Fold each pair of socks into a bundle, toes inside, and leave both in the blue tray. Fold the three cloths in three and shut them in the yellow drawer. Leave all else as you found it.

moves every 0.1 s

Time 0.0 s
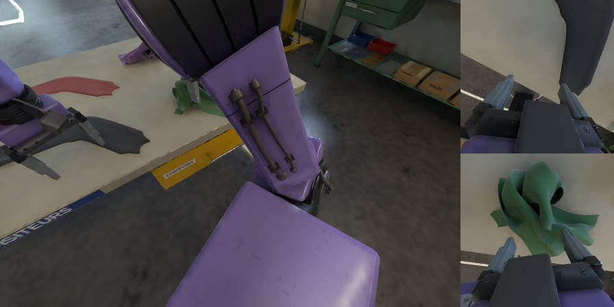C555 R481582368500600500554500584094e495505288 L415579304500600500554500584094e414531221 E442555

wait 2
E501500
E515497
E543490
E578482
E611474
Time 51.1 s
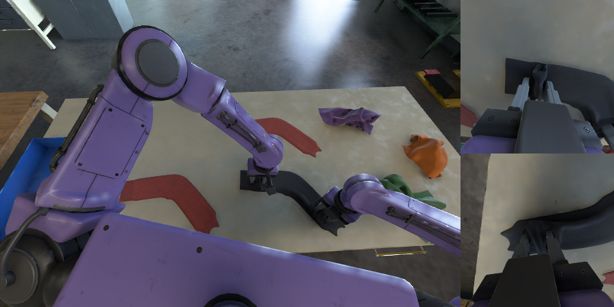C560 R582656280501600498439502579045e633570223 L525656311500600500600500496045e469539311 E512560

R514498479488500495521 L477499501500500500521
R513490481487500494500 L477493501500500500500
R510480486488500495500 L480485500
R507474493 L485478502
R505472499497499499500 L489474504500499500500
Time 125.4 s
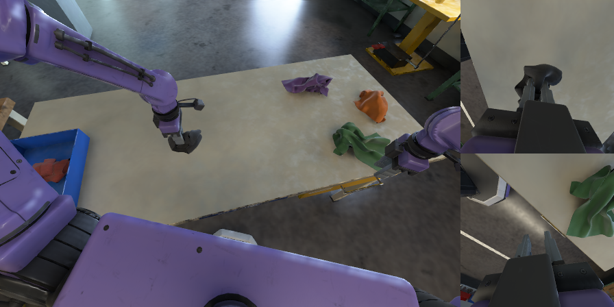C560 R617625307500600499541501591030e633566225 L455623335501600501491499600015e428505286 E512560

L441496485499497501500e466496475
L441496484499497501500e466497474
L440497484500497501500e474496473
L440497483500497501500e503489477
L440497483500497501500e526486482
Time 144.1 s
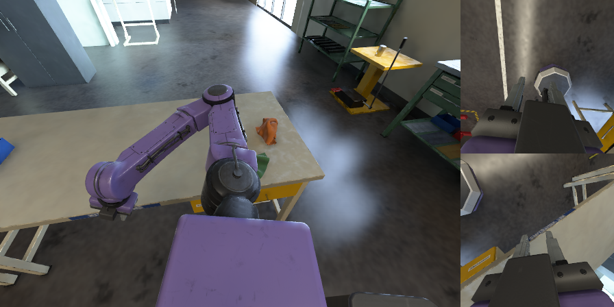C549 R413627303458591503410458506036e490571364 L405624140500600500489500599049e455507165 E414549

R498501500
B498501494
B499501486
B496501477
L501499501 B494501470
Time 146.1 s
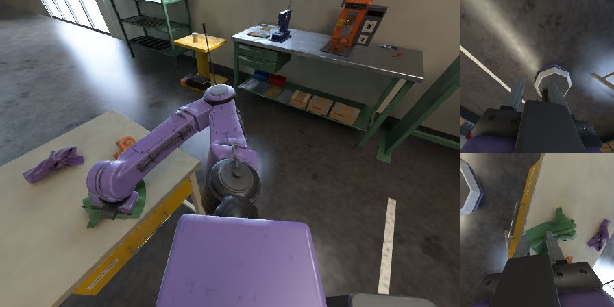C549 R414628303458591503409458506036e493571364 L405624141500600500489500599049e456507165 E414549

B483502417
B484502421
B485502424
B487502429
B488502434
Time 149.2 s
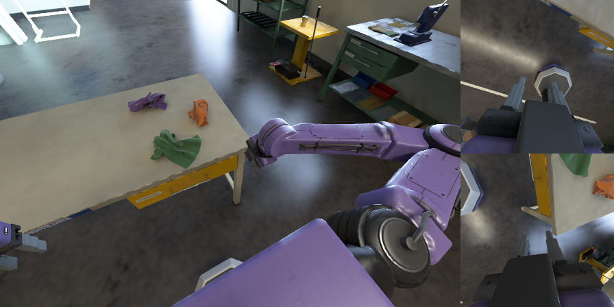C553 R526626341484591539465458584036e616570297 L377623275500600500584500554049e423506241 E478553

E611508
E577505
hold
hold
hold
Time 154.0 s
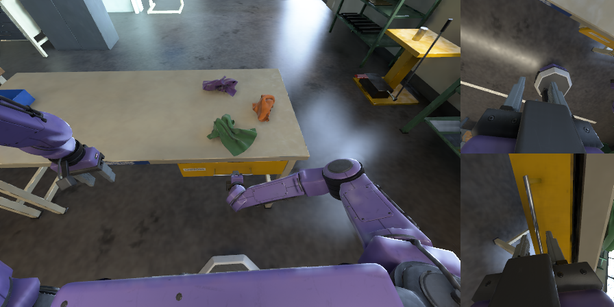C554 R506686351498564577498423564036e575601303 L399623313500600500597500523049e430505266 E497554

R500505505
R500505506
R500505506
R500505506
R499505506
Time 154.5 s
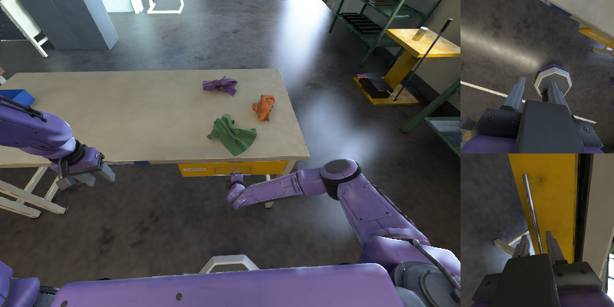C554 R506688353498564577498423564036e574602303 L399623313500600500597500523049e430505266 E497554

R500505506
R499505506e498504498
R500505506
R500505506
hold
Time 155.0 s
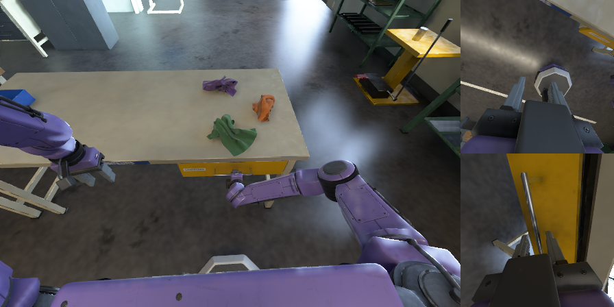C554 R506690356498564577498423564036e573603303 L399623313500600500597500523049e430505266 E497554

R500502503
R500501501
hold
hold
R500500500500500500464
hold
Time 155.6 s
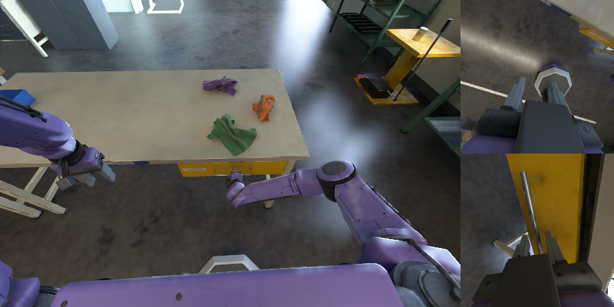C554 R506690356498564577498423564035e572603303 L399623313500600500597500523049e430505266 E497554

hold
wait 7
R500501496
R500501490
R501501481
R501501469
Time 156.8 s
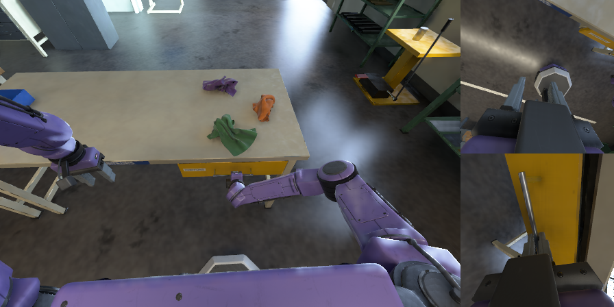C555 R506690355498564577498423564010e573603302 L399623313500600500597500523049e430505266 E497554

R501501459
R501501455
R501501456
R501501457
R501501457
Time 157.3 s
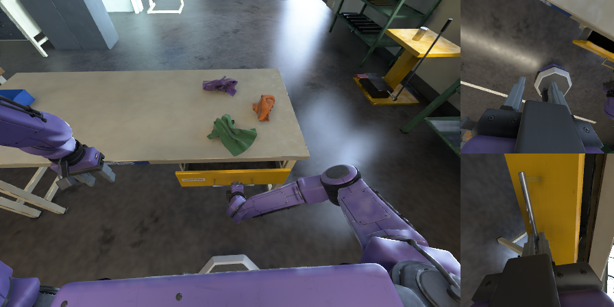C554 R506690341498564577498423564010e576606300 L399623313500600500597500523049e430505266 E497554

R501501456
R501501455
R501501455
R501501456
R501501456
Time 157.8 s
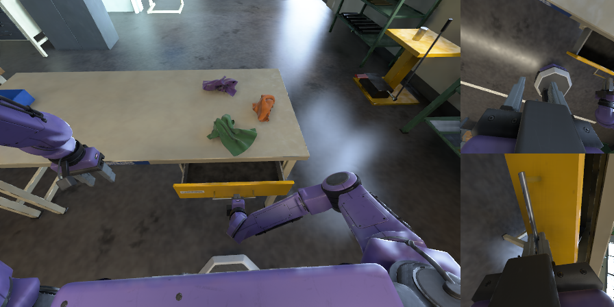C554 R507690325498564577498423564010e577610297 L399623313500600500597500523049e430505266 E497554

R501501456
R501501455
R501501456
R501501458
R500501463
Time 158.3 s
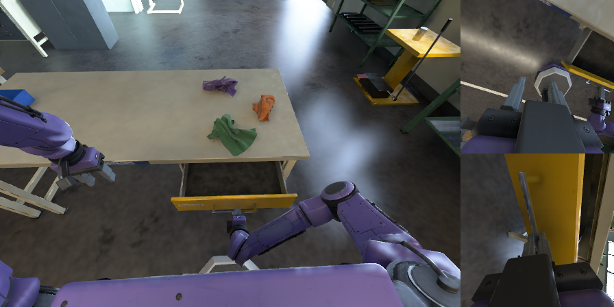C554 R507690310499564577498423563010e578616293 L399623313500600500597500523049e430505266 E497554

R500501469
R500501477
hold
hold
hold
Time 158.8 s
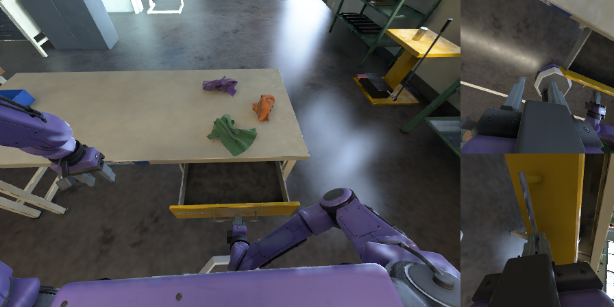C554 R508690302499564577498423563010e578619290 L399623313500600500597500523049e430505266 E497554

hold
hold
R499500494
R500500492
R500500490
R500500489
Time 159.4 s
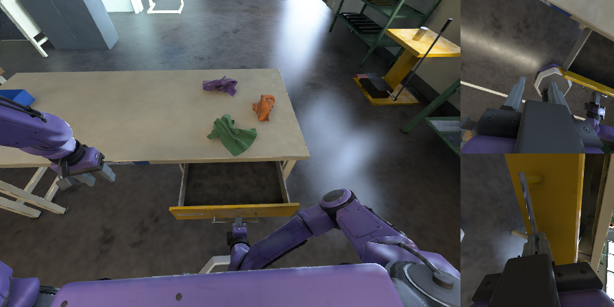C554 R508690301499564577498423564010e578620289 L399623313500600500597500523049e430505266 E497554

R500500489
R500500489
R500500489
R500500489
R500500488
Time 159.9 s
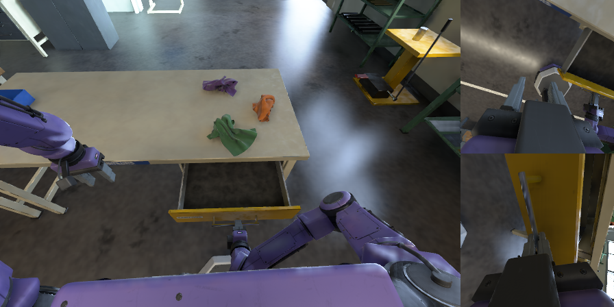C554 R508690298499564577498423564010e578621288 L399623313500600500597500523049e430505266 E497554

R500500488
R500500489
R500500489
R500500489
R500500489
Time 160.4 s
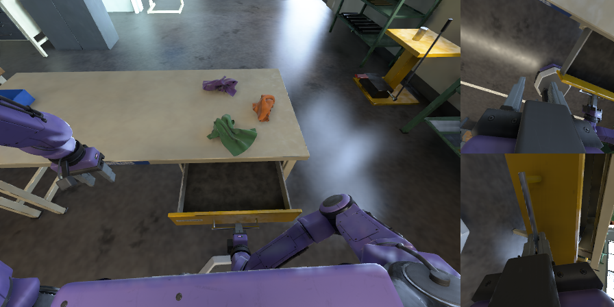C554 R508690294499564577498423564010e578622286 L399623313500600500597500523049e430505266 E497554

R500500489
R500500489
R500500489
R500500489
R500500489
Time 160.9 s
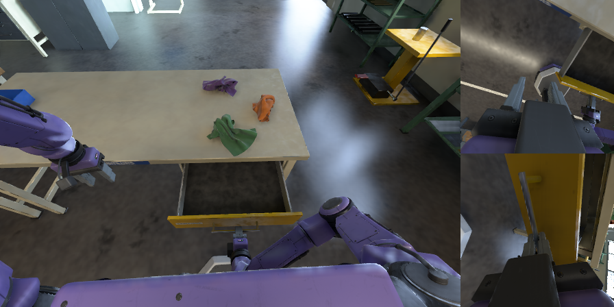C554 R508690291498564577498423564010e578623285 L399623313500600500597500523049e430505266 E497554

R500500489
R500500489
R500500489
R500500489
R500500488
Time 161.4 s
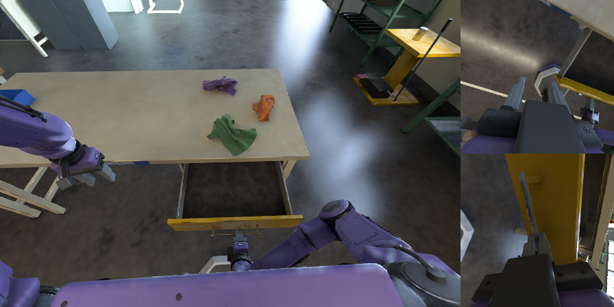C554 R508690288498564577498423564010e578625283 L399623313500600500597500523049e430505266 E497554

R500499488
R500499488
R500499489
R500499489
R500499489
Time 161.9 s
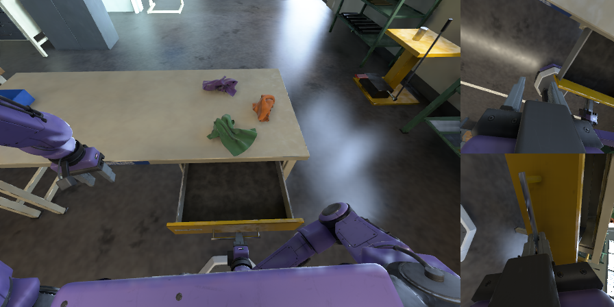C554 R508690285498564577498423564010e578626282 L399623313500600500597500523049e430505266 E497554

R500499489
R500499489
R500499489
R500499489
R500499489
